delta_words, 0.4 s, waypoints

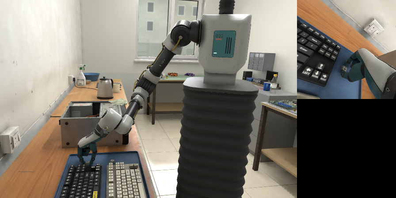R -257 510 896, 0 100 0, -100 -1 -8, 9, tips 15 29 125, 15 63 126, 6 44 74, -10 41 66, -22 39 59. Base. Camera 529, 1 24 97, 100 -3 0

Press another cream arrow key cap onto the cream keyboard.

R right 0 close 9t500508498i501491498m500500500r500500499l501500500 B500500500
